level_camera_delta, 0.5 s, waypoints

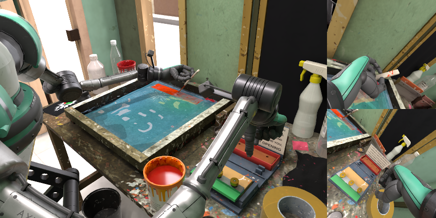R 187 400 481, -1 100 1, 56 0 83, 18, tips 15 23 124, 15 70 126, 6 43 74, -10 40 66, -22 39 59. L 95 454 1019, 77 23 -60, -63 9 -77, 4, tips 16 -34 107, 18 -60 109, 7 -45 62, -10 -43 56, -22 -42 51. Base. Camera 597, -3 51 86, 100 7 0

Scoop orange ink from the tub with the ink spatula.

R500500500t500500500i500500500m500500500r500500500l501500500 L547500458500500500496t501487493i502512493m500501501r500500500l500500500 B500500500
